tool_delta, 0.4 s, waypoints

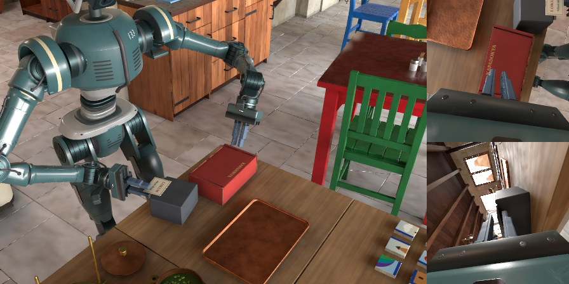R -207 866 1026, 93 1 -37, -1 100 1, 20. L 79 794 1183, -22 90 -39, -83 4 55, 13. Base. Camera 942, 0 56 83, 100 0 0

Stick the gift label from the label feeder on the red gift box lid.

R504490501500500500500 L500500499 B500500500
